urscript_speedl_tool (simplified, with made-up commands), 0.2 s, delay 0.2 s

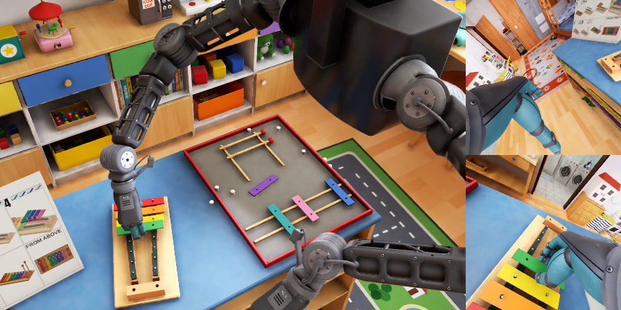R -256 1108 820, 1 99 17, 19 16 -97, 22, tips 15 28 124, 24 65 125, 7 65 125, -10 42 56. L 75 932 443, 0 100 0, 86 0 50, 96, tips 15 12 123, 21 -106 124, 4 -106 125, -13 -107 122. Camera 1171, 1 71 71, 100 -1 0

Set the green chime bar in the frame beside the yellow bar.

right: speedl(in_tool([-0.003, 0.004, 0.027, 0.00, 0.00, 0.00]), a=5)
right: rq_move(236)
right: set_thumb([0.000, 0.000, 0.000])
right: set_index([0.000, 0.000, 0.000])
right: set_middle([0.000, 0.000, 0.000])
right: set_ring([0.000, 0.000, 0.000])
left: speedl(in_tool([0.000, 0.000, 0.000, 0.00, 0.00, 0.00]), a=5)
left: rq_move(0)
left: set_thumb([0.000, 0.000, 0.000])
left: set_index([0.000, 0.000, 0.000])
left: set_middle([0.000, 0.000, 0.000])
left: set_ring([0.000, 0.000, 0.000])
